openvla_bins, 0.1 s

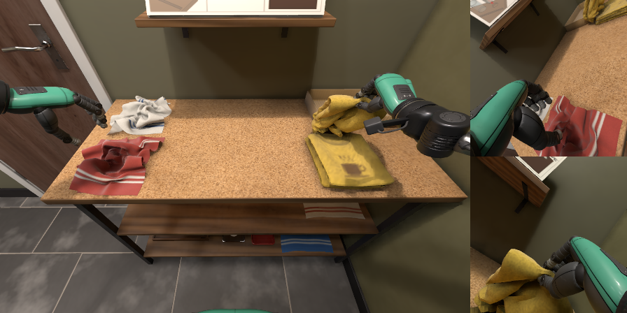R 335 -155 517, -1 -7 100, -2 -100 -7, 0, tips 19 34 124, 21 49 125, 3 46 125, -13 47 122, -28 49 109. L -342 -59 451, 11 56 82, -62 68 -38, 50, tips 15 -14 124, 21 -79 125, 4 -79 125, -13 -80 121, -28 -82 109. Base. Head 0 38. Camera 1256, 0 -68 -74

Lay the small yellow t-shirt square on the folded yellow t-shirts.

128 134 126 130 129 129 0 128 128 128 128 128 128 128 128 128 128 128 128 128 128 128 128 128 128 128 128 128 133 128 128 128 128 128 128 128 128 128 128 128 128 128 128 128 128 128 128 128 128
